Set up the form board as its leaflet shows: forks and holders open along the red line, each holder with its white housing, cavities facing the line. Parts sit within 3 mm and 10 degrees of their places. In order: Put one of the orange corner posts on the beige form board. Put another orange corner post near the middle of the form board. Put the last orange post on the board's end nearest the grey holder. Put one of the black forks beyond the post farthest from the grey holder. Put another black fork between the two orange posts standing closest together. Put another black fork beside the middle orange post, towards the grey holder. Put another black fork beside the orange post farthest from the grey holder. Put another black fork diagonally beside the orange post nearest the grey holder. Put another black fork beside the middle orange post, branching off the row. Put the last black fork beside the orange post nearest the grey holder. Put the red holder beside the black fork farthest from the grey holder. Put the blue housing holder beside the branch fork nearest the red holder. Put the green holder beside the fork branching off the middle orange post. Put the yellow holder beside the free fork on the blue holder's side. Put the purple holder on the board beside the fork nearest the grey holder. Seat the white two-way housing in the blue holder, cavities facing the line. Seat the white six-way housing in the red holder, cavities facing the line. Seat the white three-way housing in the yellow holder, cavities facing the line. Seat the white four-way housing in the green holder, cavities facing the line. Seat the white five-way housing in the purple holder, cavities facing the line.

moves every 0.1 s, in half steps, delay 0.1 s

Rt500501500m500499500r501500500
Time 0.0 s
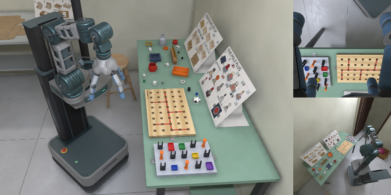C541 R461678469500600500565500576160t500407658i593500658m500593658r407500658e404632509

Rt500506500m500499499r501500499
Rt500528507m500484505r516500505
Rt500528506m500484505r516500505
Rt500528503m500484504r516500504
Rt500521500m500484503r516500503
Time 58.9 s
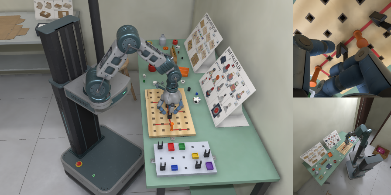C541 R537744498500600500600500508039t500469656i485500629m500527657r523500597e485630490

Rt500502501
hold
hold
R499478496
R496458486
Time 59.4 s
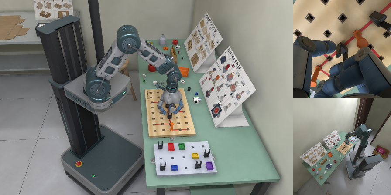C541 R537744498500600500600500508038t500471658i485500629m500529658r523500597e485630490

R487452456
R480460426
R473474403
R470486393
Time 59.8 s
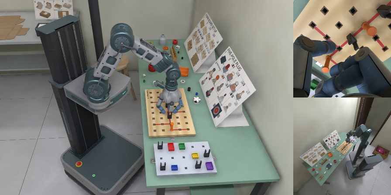C541 R535736489501600500600499508038t500471658i485500629m500529658r523500597e478626485

R469494389
R470500387
R469508389
R471516396
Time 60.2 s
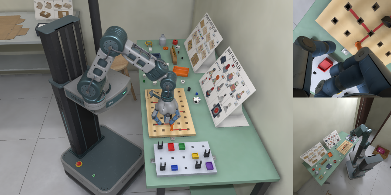C541 R529734466501600500600499508038t500471658i485500629m500529658r523500597e471625476

R476526412
R480536432
R490538461
R497536484
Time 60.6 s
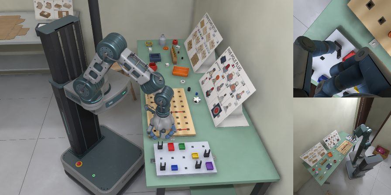C541 R523739447500600500600500508038t500471658i485500629m500529658r523500597e471628468

R499522496
R500508500
hold
hold
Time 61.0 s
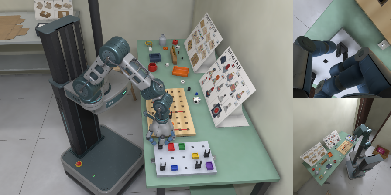C541 R523744444500600500600500508038t500471658i485500629m500529658r523500597e473631466

hold
Rt500509499m500493500
hold
Rt500507500m500493500
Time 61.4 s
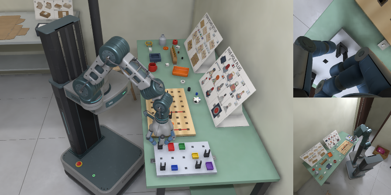C541 R523744445500600500600500508035t500473658i485500629m500527658r523500597e473630466

hold
hold
Rm500498500
Rm500496499
Rt500500499m500495498
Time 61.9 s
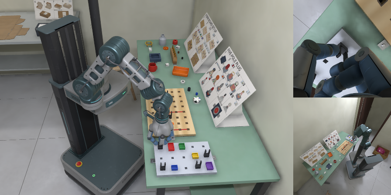C541 R523744445500600500600500508022t500480658i485500629m500521658r523500597e473630466

Rm500495498
Rt500501499m500495498
Rt500502499m500496498
Rt500504499m500497498
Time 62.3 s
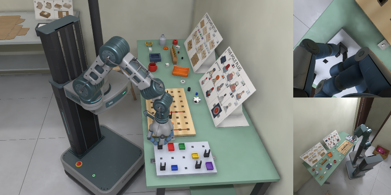C541 R523744445500600500600500508021t500479657i485500629m500519657r523500597e473630466

hold
R499486502
R499464504
R501446523500490500500e468480521
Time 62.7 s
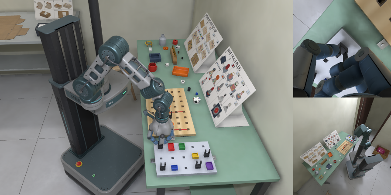C541 R523742445500600500600500508021t500480657i485500629m500520657r523500597e473630466

R501440555500470500500e464478532
R501450587500452500500
R502466610500440500500
R502484623501434503500
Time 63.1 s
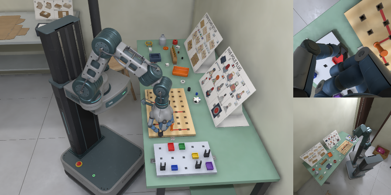C541 R523731458501600499594499533021t500480657i485500629m500520657r523500597e465625473

R500492626501432503500
R500498626502432501500
R500500626500432500500
R500500626500434500500
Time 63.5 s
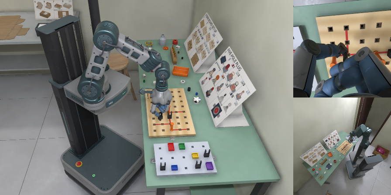C541 R523729485501600500567499574021t500480657i485500629m500520657r523500597e464622482

R502500627502434501500
R501504625501434503500
R502510623499434502500
R500520614500440500500
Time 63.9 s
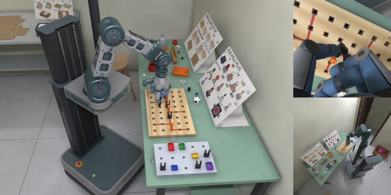C541 R523730512500600500524500597021t500480657i485500629m500520657r523500597e468622491

R500530595502450501500
R500538565502466501500
R501540534e522518524
R501532511
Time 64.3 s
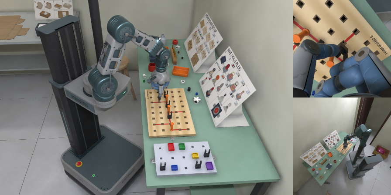C541 R523737530500600500492500600021t500480657i485500629m500520657r523500597e477624500

R500516500503500499500
hold
R500498500
hold
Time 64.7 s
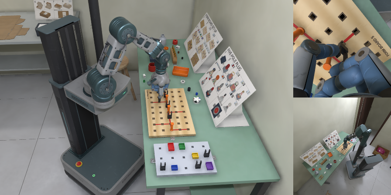C541 R524740531500600500491500600021t500480657i485500629m500520657r523500597e478626502

hold
hold
R501500498
R501500498500502500500
R501504498
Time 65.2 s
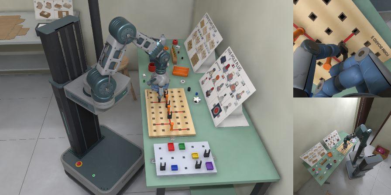C541 R524740531500600501492499600021t500480657i485500629m500520657r523500597e478626502

R501506498
R500508500
R500508500
R500506500
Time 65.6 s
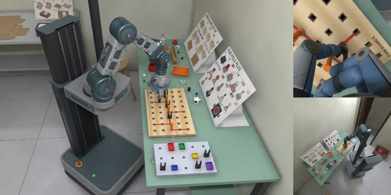C541 R524741530500600501492499600021t500480657i485500629m500520657r523500597e479626502

hold
hold
hold
R500506500
R500512500
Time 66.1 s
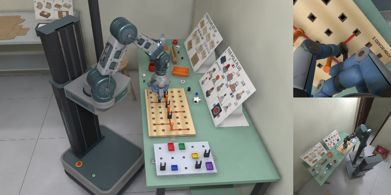C541 R524742530500600501492499600021t500480657i485500629m500520657r523500597e479627502

R499514502
R499510502
R498506499
hold
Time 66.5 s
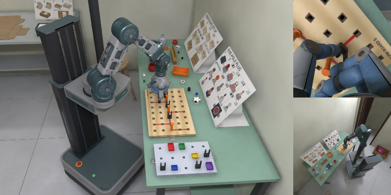C541 R524744531500600501492499600021t500480657i485500629m500520657r523500597e481627503

hold
R500502500
hold
Rt500489499m500506499
Rt500491497
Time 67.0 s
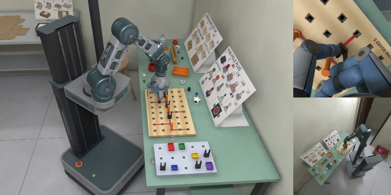C541 R524744531500600501492499600021t500480657i485500629m500520657r523500597e481627503

Rt500492497m500506499
Rt500496501m500507501
Rt500499502m500504501
Rt500501502
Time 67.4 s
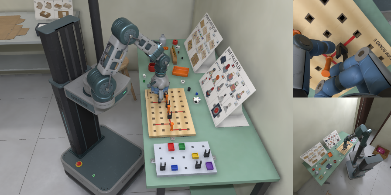C541 R523745531500600501492499600039t500470656i485500629m500528656r523500597e481628504

Rm500500501
Rt500501501
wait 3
R499474496
R501448485500504500500
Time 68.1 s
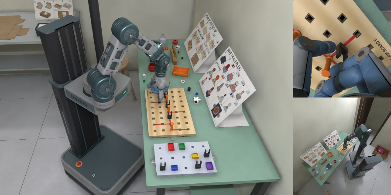C541 R524745531500600501492499600038t500471658i485500629m500529658r523500597e481628504

R501438452500518500500
R500446416500534500500
R501464389500544500500
R501480376500548500500
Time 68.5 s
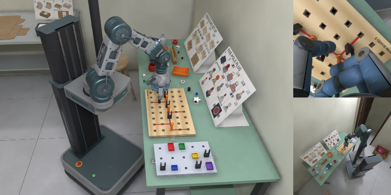C541 R524733521501600501505499600038t500472658i485500629m500529658r523500597e472623496

R502492372499550502500
R503498370499552502500
R503500370498552499500
R500500372498550499500
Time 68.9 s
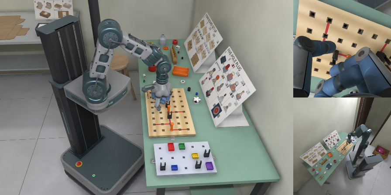C541 R524731494500600501541499591038t500472658i485500629m500529658r523500597e466622486

R502500372498550499500
R503500370500550500500
R503500370500550500500
R502500372498550499500
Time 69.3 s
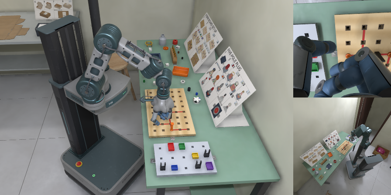C541 R524731466501600501571499570038t500472658i485500629m500529658r523500597e466624477

R502500372497550501500e510524451
R502502372498550499500
R500512372498550499500
R502522379498548499500
